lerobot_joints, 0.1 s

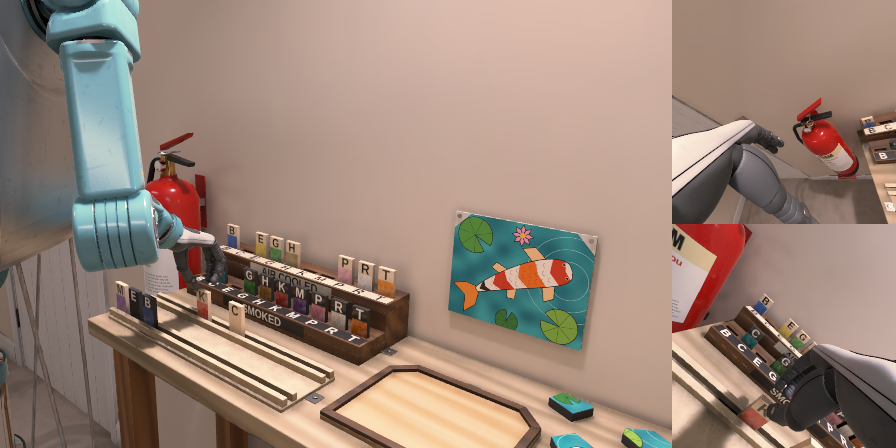R joints -24 13 -17 115 -40 -63 68, 313 -276 93, 17 -12 -98, 80 -56 21, 20, tips 15 29 124, 21 65 126, 4 64 125. L joints 120 9 -107 111 76 -76 105, 409 -20 442, 0 0 -100, -100 0 0, 96, tips 15 12 123, 21 -106 124, 4 -106 125. Torso joints 539. Base. Camera -699 -619 489, 96 8 -26, 9 -100 3
{"right_j1.pos": -23.7, "right_j2.pos": 13.5, "right_j3.pos": -16.8, "right_j4.pos": 114.9, "right_j5.pos": -39.5, "right_j6.pos": -62.8, "right_j7.pos": 67.7, "right_grip.pos": 21, "right_thumb_x.pos": 15.0, "right_thumb_y.pos": 29.4, "right_thumb_z.pos": 124.2, "right_index_x.pos": 20.6, "right_index_y.pos": 64.6, "right_index_z.pos": 125.9, "right_middle_x.pos": 4.2, "right_middle_y.pos": 64.3, "right_middle_z.pos": 124.9, "left_j1.pos": 120.1, "left_j2.pos": 9.2, "left_j3.pos": -107.2, "left_j4.pos": 111.1, "left_j5.pos": 75.8, "left_j6.pos": -75.8, "left_j7.pos": 104.9, "left_grip.pos": 100, "left_thumb_x.pos": 15.2, "left_thumb_y.pos": 12.0, "left_thumb_z.pos": 123.1, "left_index_x.pos": 21.2, "left_index_y.pos": -105.7, "left_index_z.pos": 124.2, "left_middle_x.pos": 4.1, "left_middle_y.pos": -106.2, "left_middle_z.pos": 125.3, "t1.pos": 539.4, "forward.pos": 0.0, "left.pos": 0.0, "turn_left.pos": 0.0}

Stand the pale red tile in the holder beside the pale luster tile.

{"right_j1.pos": -23.4, "right_j2.pos": 13.2, "right_j3.pos": -16.8, "right_j4.pos": 111.7, "right_j5.pos": -40.6, "right_j6.pos": -60.4, "right_j7.pos": 69.5, "right_grip.pos": 11, "right_thumb_x.pos": 15.0, "right_thumb_y.pos": 34.4, "right_thumb_z.pos": 124.2, "right_index_x.pos": 21.6, "right_index_y.pos": 57.6, "right_index_z.pos": 124.9, "right_middle_x.pos": 4.2, "right_middle_y.pos": 60.3, "right_middle_z.pos": 124.9, "left_j1.pos": 120.0, "left_j2.pos": 9.2, "left_j3.pos": -107.2, "left_j4.pos": 111.1, "left_j5.pos": 75.8, "left_j6.pos": -75.8, "left_j7.pos": 104.9, "left_grip.pos": 100, "left_thumb_x.pos": 15.2, "left_thumb_y.pos": 12.0, "left_thumb_z.pos": 123.1, "left_index_x.pos": 21.2, "left_index_y.pos": -105.7, "left_index_z.pos": 124.2, "left_middle_x.pos": 4.1, "left_middle_y.pos": -106.2, "left_middle_z.pos": 125.3, "t1.pos": 539.4, "forward.pos": 0.0, "left.pos": 0.0, "turn_left.pos": 0.0}
